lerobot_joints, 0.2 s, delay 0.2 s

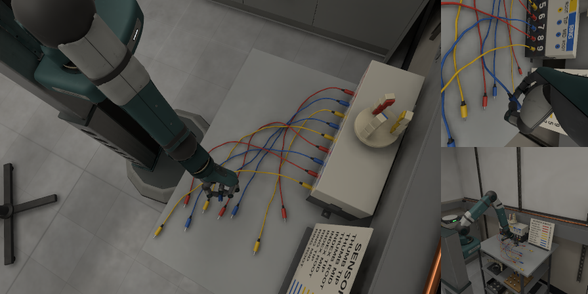R joints 25 45 123 -23 -61, 495 -226 111, -2 -57 -82, 89 36 -27, 1, tips 18 35 106, 19 58 107, 6 45 62. Torso joints 809. Base. Camera 642 -305 945, -22 25 -94, 94 33 -13
{"j1.pos": 24.9, "j2.pos": 44.6, "j3.pos": 122.9, "j4.pos": -22.8, "j5.pos": -61.3, "grip.pos": 1, "thumb_x.pos": 17.8, "thumb_y.pos": 35.5, "thumb_z.pos": 105.7, "index_x.pos": 19.1, "index_y.pos": 57.7, "index_z.pos": 107.3, "middle_x.pos": 6.5, "middle_y.pos": 45.1, "middle_z.pos": 62.2, "t1.pos": 809.2, "forward.pos": 0.0, "left.pos": 0.0, "turn_left.pos": 0.0}

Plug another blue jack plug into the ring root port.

{"j1.pos": 19.2, "j2.pos": 41.2, "j3.pos": 121.4, "j4.pos": -13.1, "j5.pos": -72.0, "grip.pos": 0, "thumb_x.pos": 18.9, "thumb_y.pos": 43.6, "thumb_z.pos": 101.6, "index_x.pos": 20.5, "index_y.pos": 49.6, "index_z.pos": 103.1, "middle_x.pos": 6.5, "middle_y.pos": 44.3, "middle_z.pos": 62.7, "t1.pos": 809.2, "forward.pos": 0.0, "left.pos": 0.0, "turn_left.pos": 0.0}
